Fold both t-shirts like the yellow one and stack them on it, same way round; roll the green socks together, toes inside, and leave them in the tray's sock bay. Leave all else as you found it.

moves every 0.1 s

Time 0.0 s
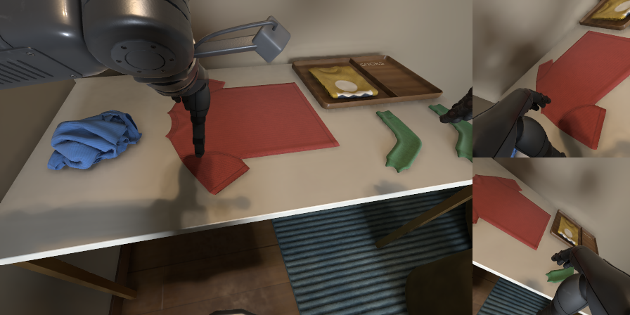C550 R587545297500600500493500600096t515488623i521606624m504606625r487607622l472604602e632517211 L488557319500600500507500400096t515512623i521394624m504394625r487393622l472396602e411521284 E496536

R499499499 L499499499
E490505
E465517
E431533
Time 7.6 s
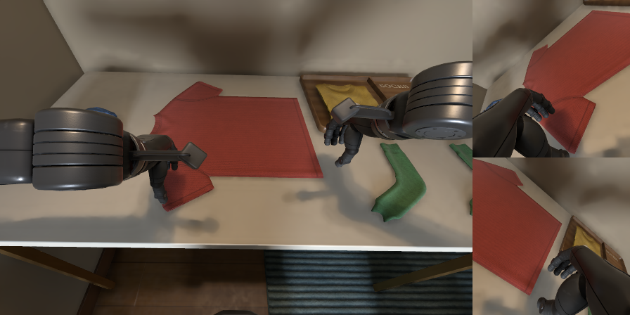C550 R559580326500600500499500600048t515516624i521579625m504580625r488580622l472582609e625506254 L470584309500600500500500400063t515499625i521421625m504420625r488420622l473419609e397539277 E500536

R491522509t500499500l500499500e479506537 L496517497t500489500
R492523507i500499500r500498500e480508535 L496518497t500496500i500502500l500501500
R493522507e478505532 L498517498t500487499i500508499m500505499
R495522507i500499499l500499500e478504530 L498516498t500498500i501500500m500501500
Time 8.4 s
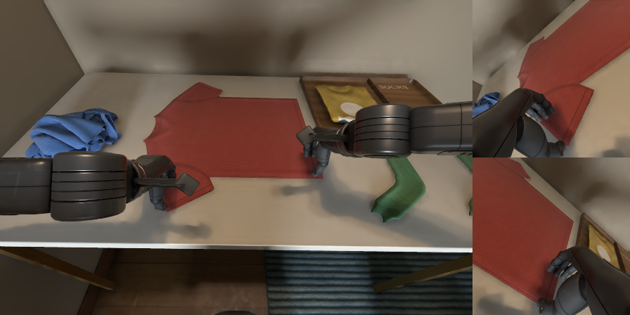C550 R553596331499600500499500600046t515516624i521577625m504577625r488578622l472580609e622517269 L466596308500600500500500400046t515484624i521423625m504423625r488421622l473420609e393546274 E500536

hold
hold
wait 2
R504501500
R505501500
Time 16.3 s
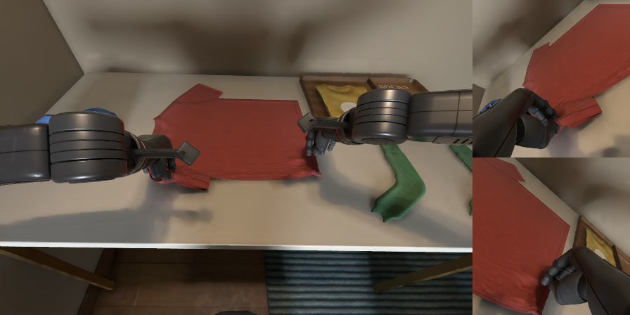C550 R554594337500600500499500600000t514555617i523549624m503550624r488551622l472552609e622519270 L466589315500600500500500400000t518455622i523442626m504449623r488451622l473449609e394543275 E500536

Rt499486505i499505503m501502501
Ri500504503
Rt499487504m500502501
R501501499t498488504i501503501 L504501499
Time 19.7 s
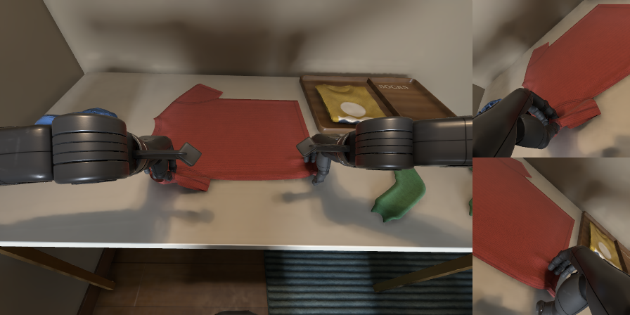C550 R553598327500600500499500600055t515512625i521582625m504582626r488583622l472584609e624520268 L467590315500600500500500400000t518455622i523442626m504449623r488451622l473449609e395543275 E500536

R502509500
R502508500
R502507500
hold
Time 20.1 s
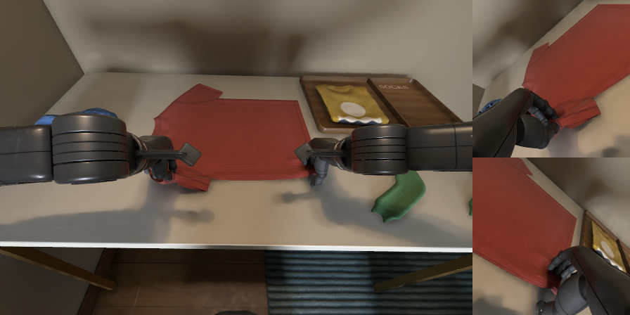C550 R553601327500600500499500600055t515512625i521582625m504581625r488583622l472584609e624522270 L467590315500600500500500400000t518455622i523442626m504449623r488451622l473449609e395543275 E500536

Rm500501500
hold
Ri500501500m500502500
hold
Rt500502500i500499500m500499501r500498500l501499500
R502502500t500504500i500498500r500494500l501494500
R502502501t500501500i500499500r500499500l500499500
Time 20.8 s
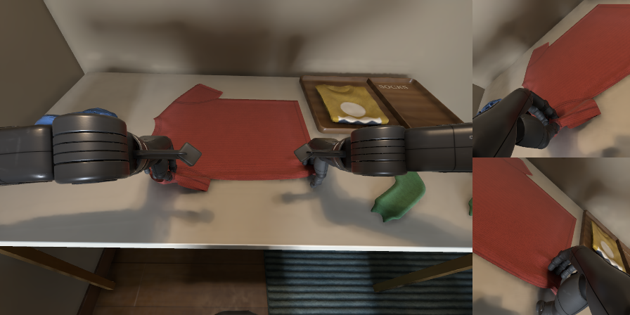C550 R553601328500600501499499600053t515513625i521581625m504581625r488580622l473582610e624522270 L467590315500600500500500400000t518455622i523442626m504449623r488451622l473449609e395543276 E500536

R502503502t500501500r500496500l500496500
R502503502t500507499i500496500m500498500r500496500l500496500
R502503502t500503500m500497500r500497500l500498500
R502502502i500499500m500499500r500496500l500497500
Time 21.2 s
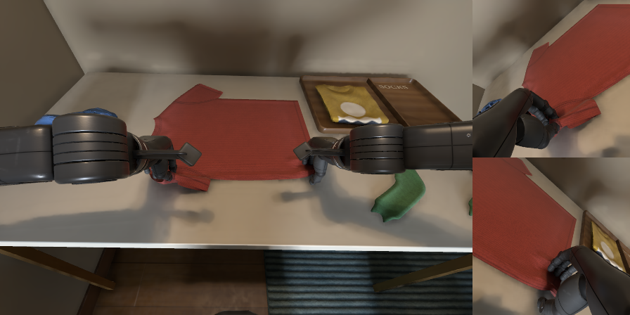C550 R553601329500600501500499600045t515518624i521578625m504577625r488576622l473578610e623522270 L467590315500600500500500400000t518455622i523442626m504449623r488451622l473449609e395543276 E500536

R502502502t500506499i500496500m500497500r500496500l500496500
R502502502t500503500m500497500l500498500
R502502502t500504500i500495500m500496500r500497500l500497500
R502502502t500503500i500495500m500496500r500497500l500496500
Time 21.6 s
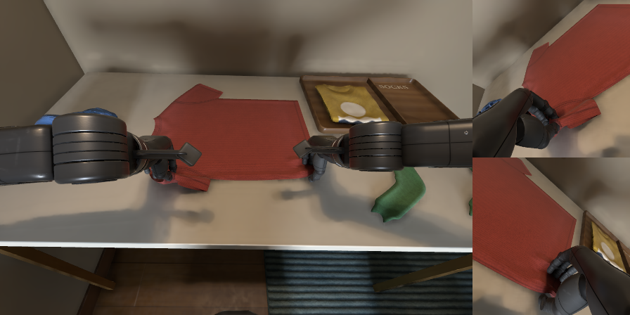C550 R553601330500600501499499600038t515521624i520574625m504573625r488572622l472575610e623522271 L467590315500600500500500400000t518455622i523442626m504449623r488451622l473449609e395543275 E500536

R502502502t500504500i501495500m500496501r500497500
R502502502t500504500i501495500m500496501r500496500l500496500
R502503502t500504500i500495500m500496500l500497500
R502503502t500501500i500499500m500499500r500496500l500495500
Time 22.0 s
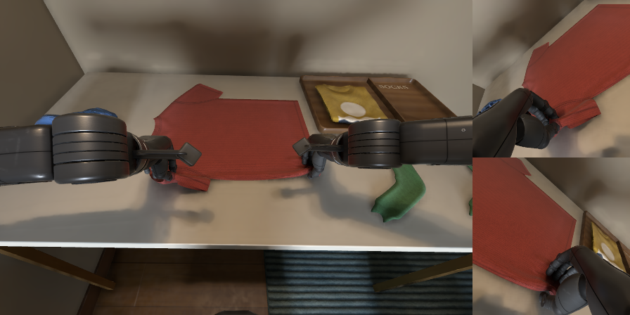C550 R553601331500600501499499600028t515526624i521568625m504568625r488568622l472570610e622521271 L467590315500600500500500400000t518455622i523442626m504449623r488451622l473449609e395543275 E500536

R502503501t500508498i500496499m500498499r500496500l500495500
R502502501t501514496i500493498m500496499r500496500
R502502502t501516496i500492498
R502502502m500497500l500499500
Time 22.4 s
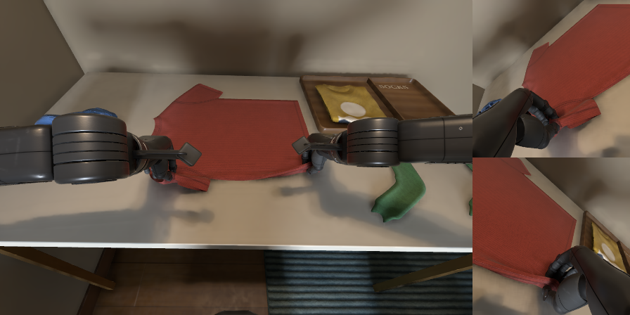C550 R553602332500600500499500600010t516538621i521562624m504564624r488563622l472565610e622521271 L467590315500600500500500400000t518455622i523442626m504449623r488451622l473449609e395543275 E500536

R502501502i500496500m500497500r500498500l500498500
R502501502t500503499i500497500m500497500r500497500l500497500
R502501503t500503500i500496500m500497500l500497500
Rt500504499m500497500r500497500l500497500
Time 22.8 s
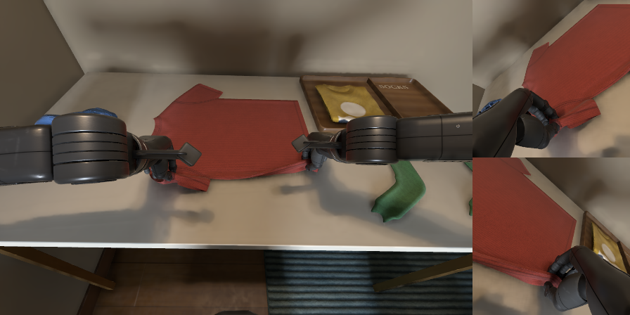C550 R553602333500600500499500600002t516542620i521558624m504561624r488560622l472562610e622521272 L467590315500600500500500400000t518455622i523442626m504449623r488451622l473449609e395543275 E500536

R502502502t500505499i499496499r500497500l500497500
R502502502i499495499m500497500r500497500l500497500
R502502502t500506499
Rt501506498m500498500r500498500l501498500
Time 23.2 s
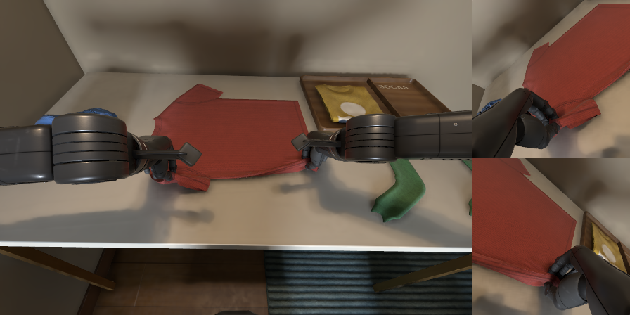C550 R553602334500600500499500600000t516543621i520557624m504558624r488557622l472559610e621521272 L467590315500600500500500400000t518455622i523442626m504449623r488451622l473449609e395543276 E500536

Rt501507497i500494498m500497499r500498500
R502502500t501508497r500498500l500498500
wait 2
Ri500493498
Rr500499500
hold
Rm501497500l500499500
R502501500 L502499500
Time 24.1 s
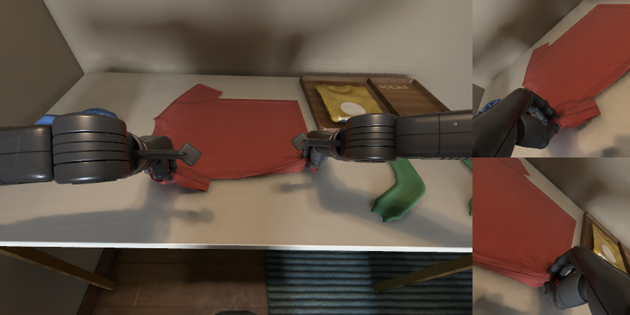C550 R552601334500600500499500600000t516543622i521557625m504556624r488554622l472556610e621521272 L467590315500600500500500400000t518455622i523442626m504449623r488451622l473449609e395543276 E500536

R502498500t500509497 L503495501499500500500
R502496500499500500500i499493498r500499500e485492511 L503492503
R502494501i499492498 L503490504498500500500e486497483
R503492502499500500500m500497498l500499500 L503490506498500500500e485496483
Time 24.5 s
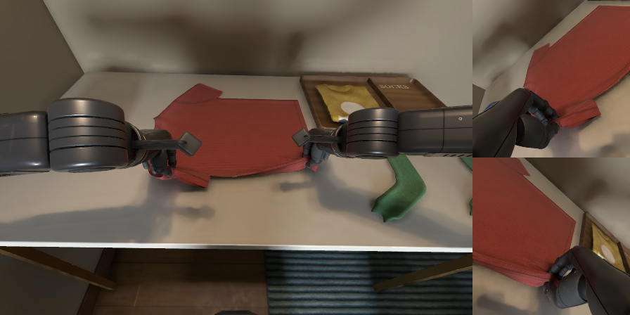C550 R553599334500600499499501600000t516543622i520557625m504556625r488553622l472555610e622521271 L467586316500600498500498400000t518455622i523442626m504449623r488451622l473449609e395541276 E500536

R503491502499500500500t501510496r500499500 L503489508497500500500
R502492502498500500500i500492497m500496499 L502489510497500500500
R502492502498500500500m500497499 L502489511497500500500
R502492504498500500500 L502490513496500500500
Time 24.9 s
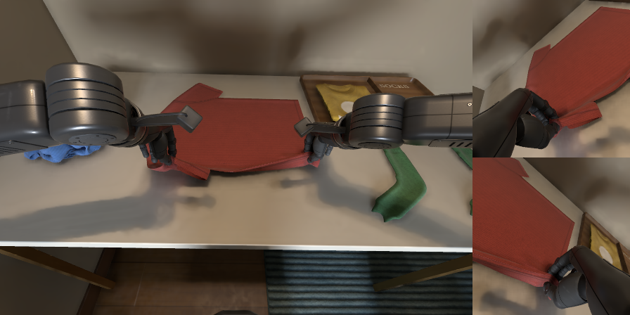C550 R553596334500600497499503600000t516543622i521557625m504555624r488552622l472554610e621519271 L467582319500600495500495400000t518455622i523442626m504449623r488451622l473449609e397538277 E500536

R502492504498500500500l501499500 L503490514496500500500
R502492505497500500500 L503489517496500500500
R502492506497500500500 L502489521495500500500
R503491509497500500500 L502489525494500500500
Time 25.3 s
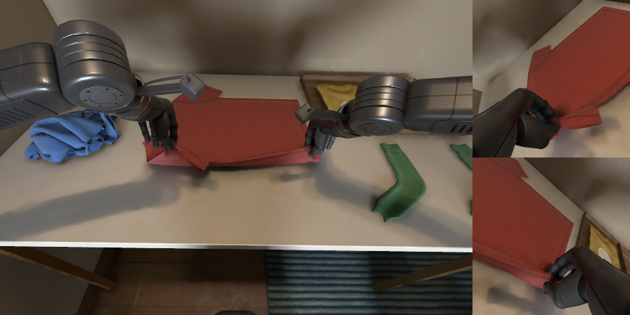C550 R553592337500600493499507600000t516543622i521557625m504555624r488552622l473553610e620517271 L468577327500599487500487401000t518455622i523442626m504449623r488451622l473449609e400536279 E500536

R503492510497500500500 L502490528493500500500
R502492511496500500500 L502491530493500500500
R502495511496500500500e478495518 L502493531493500500500e502501502
R502497511496500500500e480500519 L502496532493500500500e505501504
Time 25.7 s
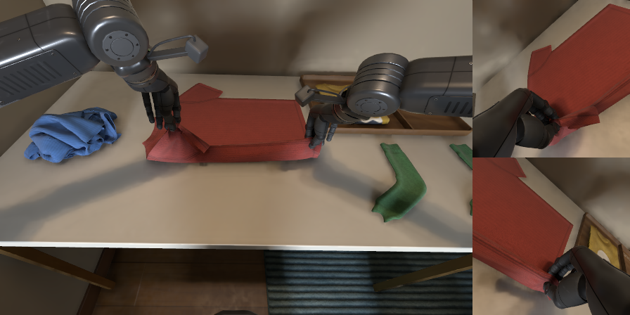C550 R553589341500599488499512599000t516543622i521557625m504555624r488552622l473553610e618517272 L468574339500597477500477403000t518455622i523442626m504449623r488451622l473449609e407535284 E500536

R502500511496500500500e480503520 L502499531493500500500e506503505
R502501511496500501500e479502520 L502503530493500500500e508506507
R501502512496500501500 L502506530493500500500e510507508
R502502512496500500500 L502507530493500500500
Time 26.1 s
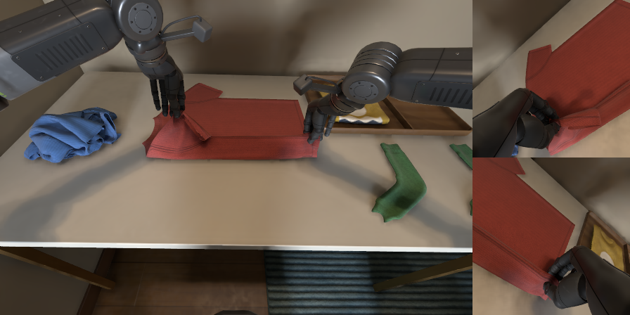C550 R553589346499598482499518598000t516543622i521557625m504555624r488552622l473553610e616520276 L468574351500594467500467406000t518455622i523443626m504449623r488451622l473449609e416534289 E500536

R502502511497500500500 L502508528493500500500
R502502510497500500500 L501508526494500500500
R502503509497500500500 L501508523495500500500
R502503508 L501509520495500500500
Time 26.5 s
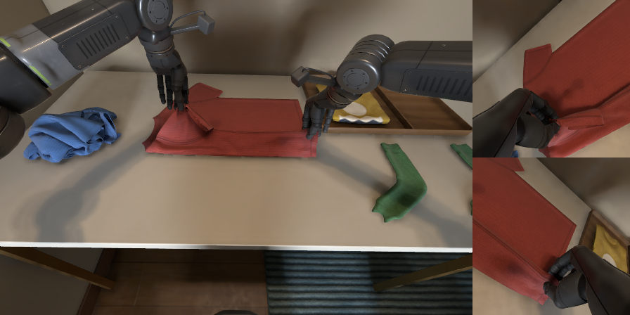C550 R553590350499597477499523597000t516543622i521557625m504554624r488552622l473553610e613521279 L468577361500591459500459409000t518455622i523443626m504449623r488451622l473449609e427535295 E500536

R502504507498500500500 L502510518496500500500
R502504506498500500500 L502511517496500500500
R502505506498500500500 L501512516497500501500
R502505505499500500500 L501512514497500501500
